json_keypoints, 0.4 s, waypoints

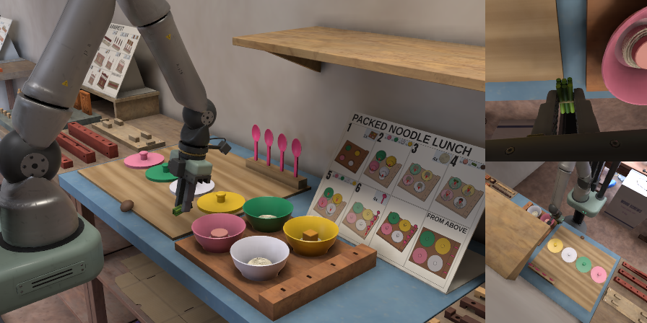R 366 -10 93, -22 6 -97, 2 -100 -6, 17. Base. Camera -238 -1023 650, 57 74 -36, 79 -62 -2
{"arm": {"points": [393.1, -16.9, 209.4, 365.9, 8.8, 93.9, 366.6, -28.5, 91.4]}, "base": [0.0, 0.0, 0.000]}

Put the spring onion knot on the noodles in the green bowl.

{"arm": {"points": [446.4, -21.2, 226.5, 407.9, -16.6, 111.7, 423.2, -46.3, 110.2]}, "base": [0.0, -0.1, 0.000]}
